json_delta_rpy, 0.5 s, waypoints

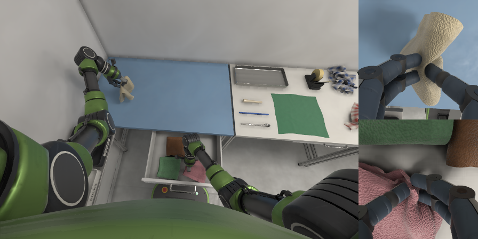R 303 -32 688, 0 0 -100, 100 6 0, 2, tips 0 -17 143, 12 0 145, -12 4 146. L 654 411 969, 17 0 -98, 1 -100 0, 1, tips 0 15 144, 12 -4 146, -12 -3 145. Base. Head 6 63. Camera 96 8 1692, 45 4 -89, 10 -99 0

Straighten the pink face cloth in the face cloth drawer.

{"right": {"position": {"x": -0.2, "y": -6.8, "z": 31.6}, "rotation": {"roll": 0.0, "pitch": -0.1, "yaw": -2.0}, "grip": 0.00, "thumb": {"thumb_x": 0.0, "thumb_y": 27.4, "thumb_z": -14.5}, "index": {"index_x": 0.0, "index_y": -21.1, "index_z": -13.4}, "middle": {"middle_x": 0.0, "middle_y": -24.0, "middle_z": -13.9}}, "left": {"position": {"x": 0.2, "y": -0.1, "z": 0.0}, "grip": 0.00, "thumb": {"thumb_x": 0.0, "thumb_y": -28.7, "thumb_z": -16.1}, "index": {"index_x": 0.0, "index_y": 22.9, "index_z": -12.7}, "middle": {"middle_x": 0.0, "middle_y": 22.0, "middle_z": -12.2}}, "base": {"forward": -0.1, "left": 0.0, "turn_left": 0.0}, "head": {"pan": 0.1, "tilt": 0.0}}
